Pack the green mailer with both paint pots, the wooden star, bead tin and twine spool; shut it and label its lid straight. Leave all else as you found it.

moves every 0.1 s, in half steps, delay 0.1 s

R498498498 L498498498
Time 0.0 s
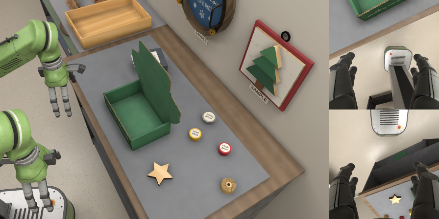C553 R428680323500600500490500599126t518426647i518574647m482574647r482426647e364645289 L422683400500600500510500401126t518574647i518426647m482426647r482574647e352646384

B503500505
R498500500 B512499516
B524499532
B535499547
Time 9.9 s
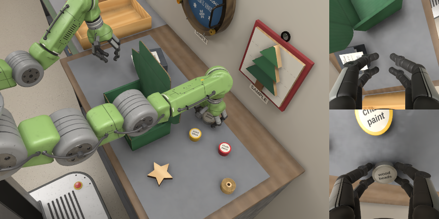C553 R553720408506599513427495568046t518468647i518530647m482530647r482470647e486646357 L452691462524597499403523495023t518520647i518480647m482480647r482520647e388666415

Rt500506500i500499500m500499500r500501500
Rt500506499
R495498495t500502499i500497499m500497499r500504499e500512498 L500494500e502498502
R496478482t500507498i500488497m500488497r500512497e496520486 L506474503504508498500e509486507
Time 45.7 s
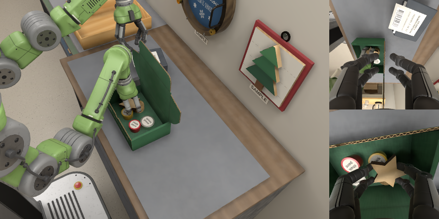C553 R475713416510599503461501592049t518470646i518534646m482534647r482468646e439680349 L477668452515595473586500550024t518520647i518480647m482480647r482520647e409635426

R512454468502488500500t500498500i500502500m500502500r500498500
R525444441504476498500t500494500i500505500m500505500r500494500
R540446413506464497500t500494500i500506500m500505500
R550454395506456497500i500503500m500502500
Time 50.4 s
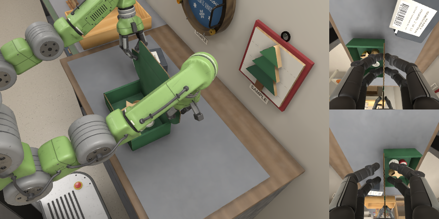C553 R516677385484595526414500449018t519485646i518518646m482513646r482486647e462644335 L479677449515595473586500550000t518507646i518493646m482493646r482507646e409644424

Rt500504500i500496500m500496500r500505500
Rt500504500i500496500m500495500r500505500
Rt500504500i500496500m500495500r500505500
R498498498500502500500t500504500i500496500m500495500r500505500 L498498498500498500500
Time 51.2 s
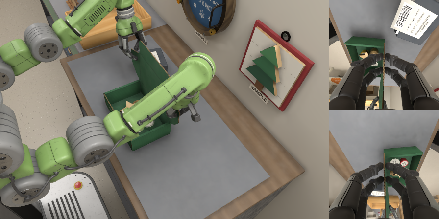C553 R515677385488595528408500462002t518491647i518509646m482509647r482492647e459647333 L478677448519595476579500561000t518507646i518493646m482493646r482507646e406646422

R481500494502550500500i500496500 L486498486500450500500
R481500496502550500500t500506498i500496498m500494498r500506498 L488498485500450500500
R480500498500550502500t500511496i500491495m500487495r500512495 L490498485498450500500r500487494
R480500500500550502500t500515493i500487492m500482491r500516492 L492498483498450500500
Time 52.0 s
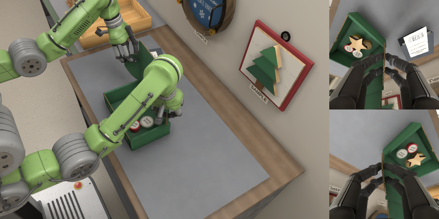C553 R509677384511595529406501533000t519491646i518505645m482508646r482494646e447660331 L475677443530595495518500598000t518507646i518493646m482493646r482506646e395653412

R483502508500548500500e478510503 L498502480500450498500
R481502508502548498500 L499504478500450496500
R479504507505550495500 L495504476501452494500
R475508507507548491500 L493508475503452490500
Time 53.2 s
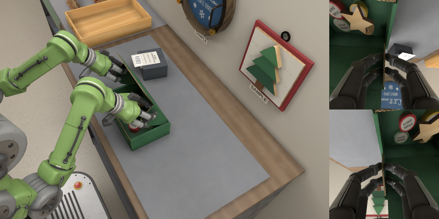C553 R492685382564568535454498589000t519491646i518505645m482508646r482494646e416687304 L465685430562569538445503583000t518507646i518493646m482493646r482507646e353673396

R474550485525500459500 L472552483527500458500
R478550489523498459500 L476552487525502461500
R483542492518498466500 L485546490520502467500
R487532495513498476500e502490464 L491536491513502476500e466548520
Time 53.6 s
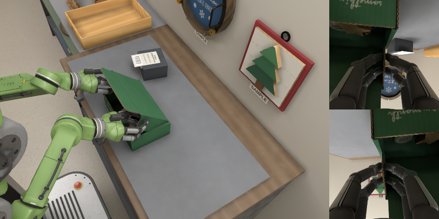C553 R487694379580540544453496588000t519492646i518505645m482508646r482494645e410685280 L459694427578540548446504584000t518507646i518493646m482492646r482506646e333675401

R494520499508498487500t499511495i501488495r501515493 L495522495508502487500
hold
hold
hold
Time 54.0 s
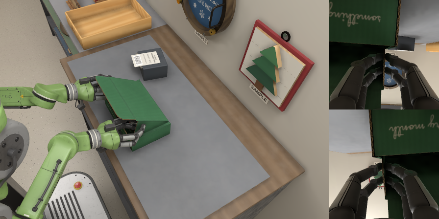C553 R486697378583531547452496588000t518492646i518505645m482508646r482494646e410684276 L459696426582530549447504585000t518507646i518493646m482493646r482507646e331681402

L500504498t500491496i500511495m500511495r500489495
Lt500497498i500504498m500504498r500496498
L498504498t500501500i500499500m500499500r500501500
L493502495t500501500i500499500r500501500
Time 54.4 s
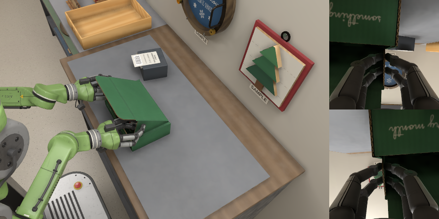C553 R486697378583531547452496588000t518492646i518505645m482508646r482494646e410684276 L458696426582530549447504585000t518508647i518492646m482492646r482508647e331681403

L474494483t500501500i500498500m500498500r500501500
L451482478t500501500i500497500m500497500r500501500
L427468499496498500500t500504499i500495500m500494500r500504499
L414456525492496501500t500504499i500495500r500505499
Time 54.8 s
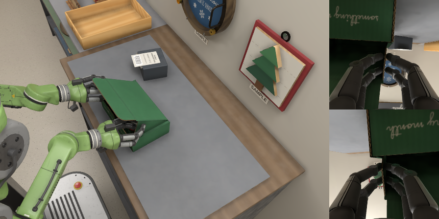C553 R486697379583531547452496587000t518492646i518506646m482510647r482496645e410685277 L447692424581532549447506584014t518512646i518483648m482480649r482512646e323675410

Re500498500 L436428538482488500500r500504500e438458457
Ri500484492r500512493 L475402539472480499500m500513496
L524392529466476498500i500517495m500527493
Rt501506497i500482492m500482492r500513493 L568402510460476499500i500508498m500518495
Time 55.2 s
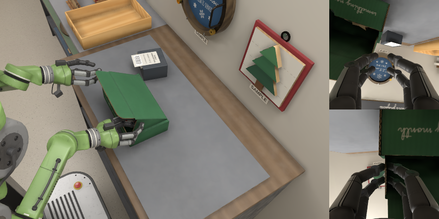C553 R486697379583531547452496588000t518496644i518509647m482510647r482497645e410684277 L443675430576540551438521575015t518515646i518484647m482483647r482514647e322673400

Ri500485493r500512494 L600422496458478501500i500502500m500504500
L615440488458478505500i500499501m500498502
Rt500507497 L621470487459478509500m500498501
L621496487459480511500
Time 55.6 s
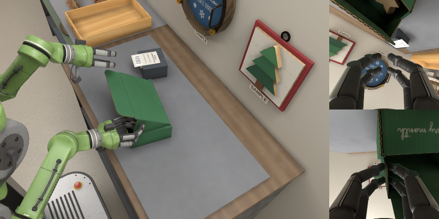C553 R486697378583531547452496588000t518496644i518510647m482510647r482497645e410684277 L466663428566558548426540555013t518515646i518486647m482486647r482515647e367678398

L613530488457484513500e639466503
L605554489455484512500e614472508
Re500506502 L596574494451482508500e555486505
Re500508502 L588584497448480506500e573482517
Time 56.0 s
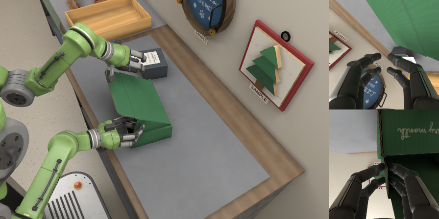C553 R486697378583531547452496588000t518496644i518510647m482510647r482497645e410684277 L489673426556576534417548530013t518515646i518486647m482486646r482515647e392671400

L576584499448476506500
L567578502448474504500
L555580501450472502500
L547578502452470502500
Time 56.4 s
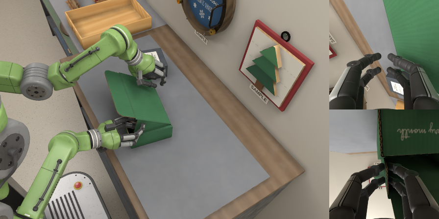C553 R487697379583531547452496588000t518496644i518510647m482510647r482497645e410684277 L503690425548587513413549495013t518515646i518486647m482486646r482515647e405668404

L532572500458474503500
L518562498468480502500
L503554496480486500500
L495542493488492499500
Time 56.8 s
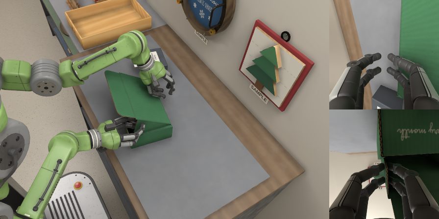C553 R487697379583531547452496588000t518496644i518510647m482510647r482497645e410684277 L509702424546589499415543470013t518515646i518486647m482486646r482511646e408668407

Rt500508496i500486494 L491532493494496501500
L491528495r500509503
Lt500501501r500512504
Lr500514504
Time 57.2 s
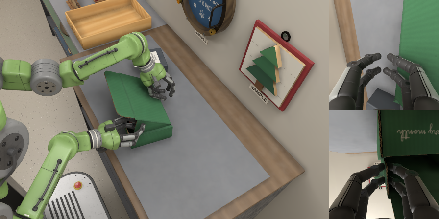C553 R486697378583531547452496588000t518496644i518510647m482510647r482497645e410684277 L509703424545589497415542468012t518514647i518486647m482486646r482505644e409668408

L494522497t500501501r500516504
L498510496t500501500r500518504
L503498496500500498500r500519505
L517500490500512498500r500520505
L526510483500522498500r500518504
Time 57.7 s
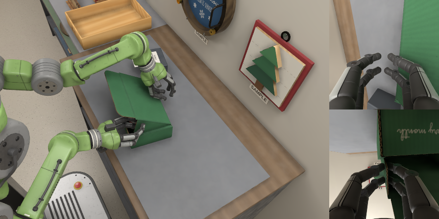C553 R487697379583531547452496588000t518496644i518510647m482510647r482497645e410684277 L510702424545589496414541469013t518515647i518486647m482486646r482513646e411667408

L524522481500524498500
L514524484500520498500r500507501
L505520489r500504500
Lr500502500
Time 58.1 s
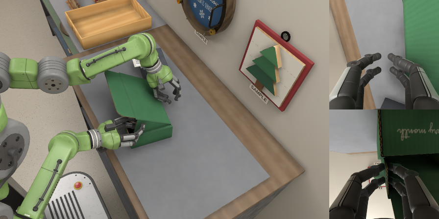C553 R487697378583531547452496588000t518496644i518510647m482510647r482497645e410684277 L515705420544589489411542483013t518515647i518486647m482486646r482522648e415666409

Lr500501500
Lr500499500
Lr500499500
R502500496 L498508496500500500500r500499500 B500502500
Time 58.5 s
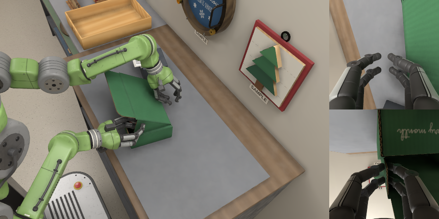C553 R487697378583531547452496588000t518496644i518510647m482510647r482497645e410684277 L515705420544589489411542483013t518515647i518486647m482486646r482519648e415666409

R505500491 L501508490r500499500 B500505500
R506500487 L504506485r500498499 B500508500
R508500483 L506502483 B500511500
R511500478 L509502479r500499499 B500513500
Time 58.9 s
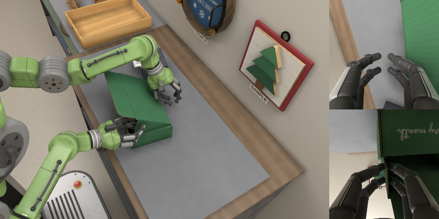C553 R487697378583531547452496588000t518496644i518510647m482510647r482497645e405683278 L515706419543589489411541483013t518515647i518486647m482486646r482516647e414666411

R511500476 L509502479 B500514500
R511500478 L509502479 B500514500
R511498478 L509502479r500500501 B500513500
R510498483 L508500481t500499500 B500511500
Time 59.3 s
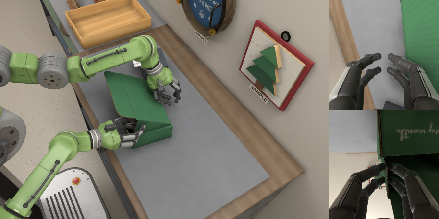C553 R487697378583531547452496588000t518496644i518510647m482510647r482496645e395681283 L515706420543589489411541483013t518515647i518486647m482486646r482514646e413665414

R506498487t500509496 L506500485 B500508500
R503498492 L503500492 B500505500
hold
Lt500501500r500501500
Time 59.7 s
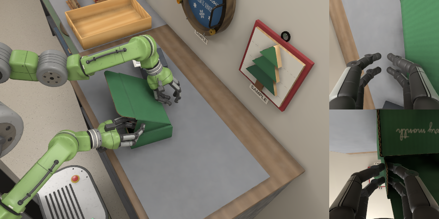C553 R487697379583531547452496588000t518496644i518510647m482510647r482496645e391681286 L515706420543589489411541483012t518514647i518486647m482486646r482514647e413665415

R498500500
hold
hold
R496498500t500506497i500491496m500489495r500508496 L498498500500500500500
R496498498t500501499i500498499m500497499r500502499 Lr500500499
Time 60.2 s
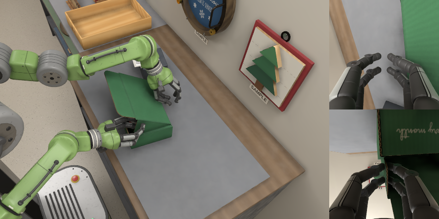C553 R487697378583531547452496588000t518496644i518510647m482510647r482496645e391681286 L515706420543589489411541483013t518514647i518486647m482486646r482515647e413665415

R496498498t500499500i500501500m500501500r500499500 Lt500501500
R490498499500502500500t500499500i500501500m500501500r500499500
R471494497498514500500t500498500i500502500m500501500r500498500
R451484494496524500500t500498500i500502500m500502500r500498500 Lr500500501
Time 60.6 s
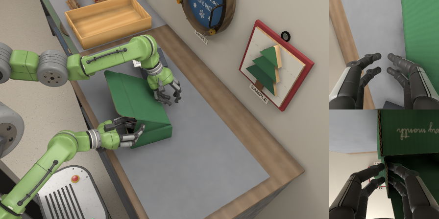C553 R485697378584532545454496589002t518494645i518512647m482512648r482495645e396681282 L515706420543590489410541483013t518515647i518486647m482486646r482514646e413665415

R437474492487520494500t500492500i500506499m500506499r500491500 Lt500499500
R433472492472510489500t500486501i500511499m500511499r500483500
R434474500460496485500t500481502i500515500m500514499r500479501
R437476510452486484500t500484501i500514500m500514499r500483501
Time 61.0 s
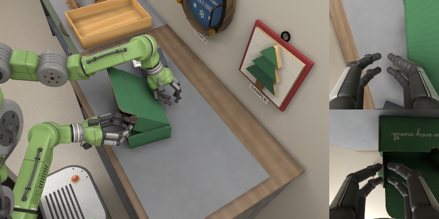C553 R473692376589532532463511592021t518483645i518519647m482519647r482483645e419681280 L515706420543590489410541483013t518514647i518486647m482486646r482515647e413665415

R442474519448482484500
R445470525446480484500m500505500
R447466531446480484500t500498500
R454460534447480482500 Lt500501500
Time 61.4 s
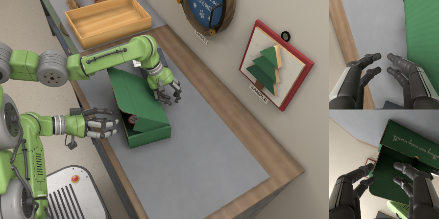C553 R461687380589533532455548575044t518470646i518530647m482530646r482470646e428683290 L515706420543590489410541483012t518514647i518486647m482486646r482514647e413665415

R464458535447480482500
R474460531448480484500
R481460528448480484500
R485462526447478482500
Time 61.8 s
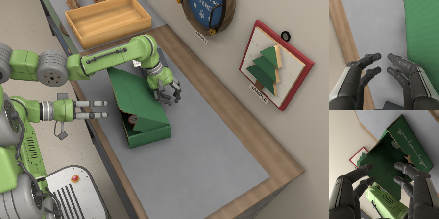C553 R454677387588535532454580539046t518469646i518531647m482531647r482470646e426683301 L515706420543589489410541483013t518514646i518486647m482486646r482514647e413665415

R491466525447478482500
R495470525450480484500
R501478522456482487500
R506484519467486490500
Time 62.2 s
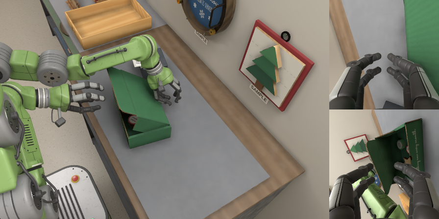C553 R453671393587537532461592501046t518469646i518531647m482531647r482470646e422682308 L515706420543590489410541483013t518514646i518486647m482486646r482514647e413665415

R516494516477490493500
R520500516485492494500
R513502510492496497500
hold
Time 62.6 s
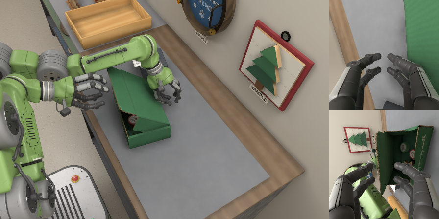C553 R457671396587537532465593488046t518469646i518531647m482531647r482470646e420682310 L515706420543590489410541483013t518514647i518486647m482486646r482514647e413665415

R498500498
R498500498
R500498500
R513484505 L498504500499500506500
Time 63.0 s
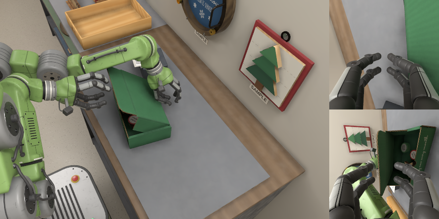C553 R457671396587537532465593487046t518469646i518531647m482531647r482470646e420682310 L515706420543590489410541483013t518514647i518486647m482486646r482514647e413665415

R525468509498500502500 L496508502495500511500
R532462512498500504500 L496506502495500509500
R529464511498500504500 L498502502498500504500
R517476506 L498500500
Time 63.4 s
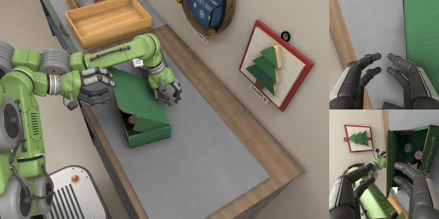C553 R463665398586540531463592486046t518469646i518531647m482531647r482470646e418681315 L515707420538592487408535482013t518514647i518486647m482486646r482514647e416662416

hold
hold
hold
hold
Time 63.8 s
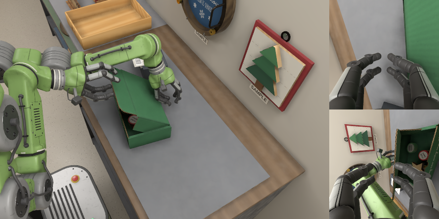C553 R464663398586540531462592486046t518469646i518531647m482531647r482470646e417681316 L515707420537592487408535482013t518514647i518486647m482486646r482514647e416662416

hold
R496498502
R496500502 Lt500501501
R496500500
hold
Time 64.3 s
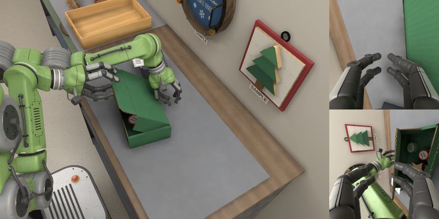C553 R464663399586540531462592486046t518469646i518531647m482531647r482470646e417681316 L515707420537592487408535482014t518515647i518486647m482486646r482514647e416662416

hold
hold
R490510497t501504501i500495500m500495500r500504501 L498502498497500506500t500500499
R485518496 L498504500496500515500
R496520498t500504500i500495500m500495500r500505500 L500504500t500500499
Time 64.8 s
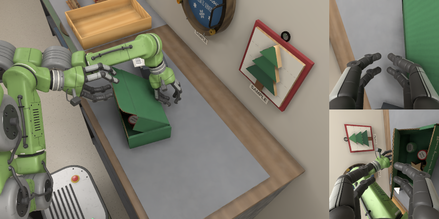C553 R463665398586540531462592486040t519472647i518528647m482528647r482472647e418681314 L514708420533593485406530481013t518515647i518486647m482486646r482514647e419660417

R510518503t500506500i500495500m500495500r500506500 L500500500498500504500
R517518506500500502500i500495500m500495500r500506500
R519520508t500505500i500495500m500495500r500505500
R517518508t500505500i500495500m500495500r500506500
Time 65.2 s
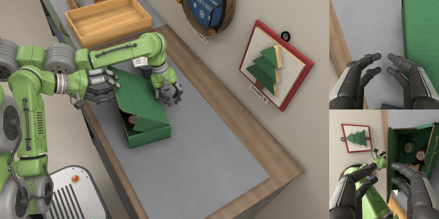C553 R466670399586541531462591486028t519478647i518522647m482522647r482478647e417683314 L515708420531594484406528481013t518515646i518486647m482486646r482514647e420659417

R513512505t500505500i500495500m500495500r500506500
R508508503t500505500i500495500m500495500r500506500
Rt500505500i500495500m500495500r500506500
Rt500505500i500495500m500495500r500506500
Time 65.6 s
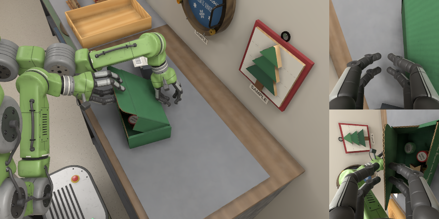C553 R469672400586541531461591486016t519485647i518516647m482516647r482485647e417684314 L515708420531594484406528481013t518515646i518486647m482486646r482514647e420659417

Rt500505500i500495500m500495500r500506500
Rt500505500i500495500m500495500r500506500
R498500500502500496500t500505500i500495500m500495500r500506500
R498504498508500479500t500505500i500495500m500495500r500506500
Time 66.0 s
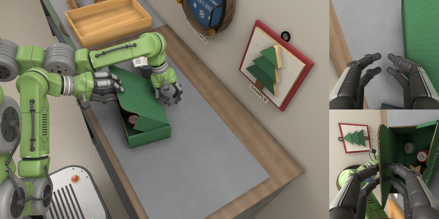C553 R468672400586540532462592487004t519491647i518511647m482511647r482491647e417684313 L515708420531594484406528481013t518515646i518486647m482486646r482514647e420659417

R496508498514500462500t500505500i500495500m500495500r500501499
R492512497517500454500t500505498i500494497m500494497r500508496 L498498498
R489518495517500454500t500513493i500482491m500483491r500521489
R489524495517500456500t500521487i500472483m500472483r500532481
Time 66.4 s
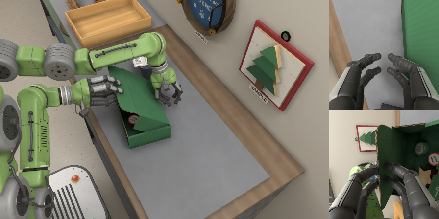C553 R467674400594506534495600498000t519492647i518508646m482508646r482493647e419686305 L515708420531594484406528481013t518515646i518486647m482486646r482514647e420659417

R490526497515500458500t500523486i500470481m500470481r500533478
R492526499515500458500t500522487r500532479 L498500500
R496524500515500458500 L498502500498500502500
R504518502513500460500 L498504500497500508500
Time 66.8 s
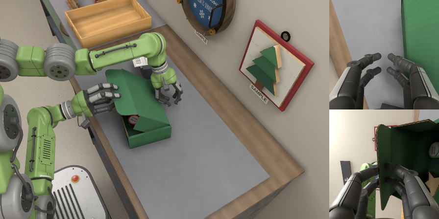C553 R466678399592478533521598508000t519493646i518508646m482508646r482494647e420689303 L515708420530594484406527481013t518515646i518486647m482486646r482514647e420659417

R511512505512500462500 L498504500495500513500t500499501
R515514506511500471500 L498504500495500513500
R513518506509500477500 L498504500497500508500
R513522506504500485500 L498502500498500504500r500502500
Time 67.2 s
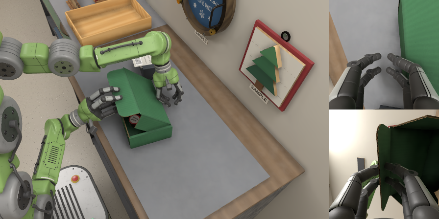C553 R468681400584456531541590515000t519494646i518507645m482507645r482494646e417692306 L515709420522596481404519481012t518514647i518486647m482486646r482512647e425655419

R515524506501500494500 Lr500503500
R517526506 Lt500501499r500504500
R519524506500500500500 Lr500505501
R519520506t500519489r500530482 Lr500506501
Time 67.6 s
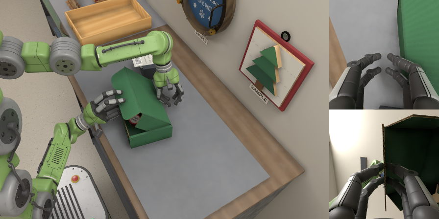C553 R471685401582452531545588516000t519495645i518508646m482508646r482495645e416693308 L515709420521596481403518481012t518514646i518486647m482486646r482511646e426654419

R517516506 Lr500506501
R515512506 Lr500506501
R513510505i500469480m500468480r500528483 Lr500507502
Lt500501501
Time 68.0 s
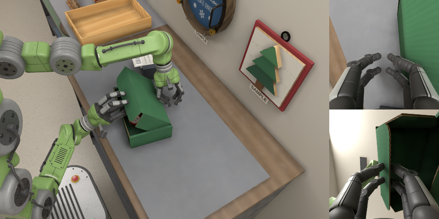C553 R473687402582451531546587517000t519496644i518509647m482509647r482495645e415693310 L515709420521596481403518481012t518514646i518486647m482486646r482512646e426654419

hold
Lr500507502
Rt500517491m500467479 Lr500508501
R504506502499502506500t500513493i500475485m500474485r500522488
R502508500493502523500t500505498i500491496m500491496r500508497 L496502500502498496500r500508501
R498512498487502540500t500499500i500501500m500501500r500499500 L496500500503498494500
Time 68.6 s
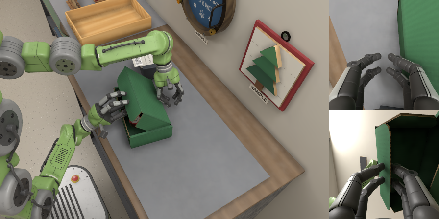C553 R473688402583453531544588517000t519495645i518509647m482509647r482494645e416693309 L515709420522596481404518481013t518515647i518486647m482486646r482513646e425654419

R492514497483502544500t500499500 L494498501503500492500r500508502
R492514497485502542500t500499500i500501499m500501499r500499500 L494498499503500490500
R489514495487502540500t500500499i500501499m500501499r500501499 L494498501505500487500r500508502
R487516495485502540500t500497499i500504499m500504499r500498499 L494498499504498485500
